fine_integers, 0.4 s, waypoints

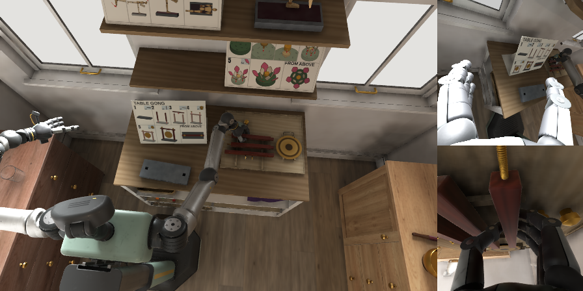R 709 -520 38, 1 -50 -87, 100 0 1, 18, tips 0 -18 144, 23 17 146, 0 18 146, -23 17 146. L 522 364 387, 64 -51 -58, -31 -86 42, 126, tips 0 76 145, 23 -74 147, 0 -74 147, -23 -74 147. Base. Camera 17 -424 1479, 39 4 -92, 9 -100 0
70905,-51986,3847,19239,19298,-5047,1785,0,-1805,14428,2303,1736,14610,0,1751,14626,-2303,1746,14631,52212,36366,38695,23977,-1707,10217,12610,0,7573,14487,2303,-7403,14656,0,-7403,14656,-2303,-7404,14656,0,0,0

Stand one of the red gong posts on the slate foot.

70975,-52075,9562,19294,19171,-5085,345,0,989,12953,2303,231,14056,0,212,14091,-2303,208,14090,52164,36366,38709,23973,-1706,10225,12610,0,7576,14485,2303,-7410,14652,0,-7410,14652,-2303,-7410,14652,16,69,7
